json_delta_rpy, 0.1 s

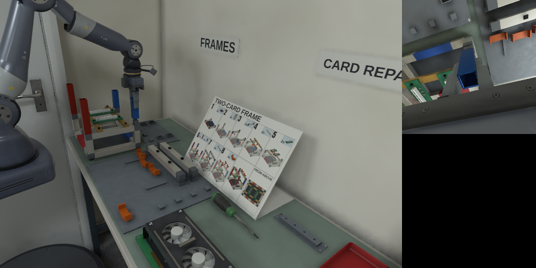R 515 -51 204, 0 0 -100, -20 -98 0, 25. Base. Camera -63 -953 547, 68 61 -41, 68 -73 5

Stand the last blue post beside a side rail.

{"arm": {"position": {"x": -0.1, "y": -0.1, "z": -1.3}, "grip": 0.00}}
